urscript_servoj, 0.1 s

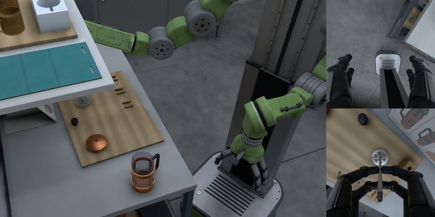R joints 43 32 9 70 125 141 158, 465 -561 956, 1 -1 -100, 24 -97 1, 1, tips 19 -9 130, 18 8 130, -18 6 129, -18 -5 129. L joints -8 -33 81 65 123 145 -141, 435 144 987, 1 -2 -100, -2 -100 2, 126, tips 18 74 147, 18 -74 147, -18 -74 147, -18 74 147. Torso joints 796. Base. Camera 1134 373 1901, -57 -44 -69, -65 76 4
servoj([0.7577, 0.5566, 0.1575, 1.2135, 2.1833, 2.4641, 2.7539]) # right
rq_move(253) # right
set_thumb([0.019, -0.009, 0.130]) # right
set_index([0.018, 0.008, 0.130]) # right
set_middle([-0.018, 0.006, 0.129]) # right
set_ring([-0.018, -0.005, 0.129]) # right
servoj([-0.1392, -0.5767, 1.4123, 1.1277, 2.1436, 2.5361, -2.4541]) # left
rq_move(0) # left
set_thumb([0.018, 0.074, 0.147]) # left
set_index([0.018, -0.074, 0.147]) # left
set_middle([-0.018, -0.074, 0.147]) # left
set_ring([-0.018, 0.074, 0.147]) # left
set_torso([0.796])
set_base([0.000, 0.000, 0.0000])

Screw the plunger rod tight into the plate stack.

servoj([0.7531, 0.5549, 0.1440, 1.2247, 2.1751, 2.4732, 2.8988]) # right
rq_move(255) # right
set_thumb([0.019, 0.000, 0.124]) # right
set_index([0.018, -0.006, 0.122]) # right
set_middle([-0.018, -0.007, 0.121]) # right
set_ring([-0.018, 0.008, 0.121]) # right
servoj([-0.1398, -0.5756, 1.4124, 1.1266, 2.1432, 2.5366, -2.4539]) # left
set_base([0.000, 0.000, 0.0002])
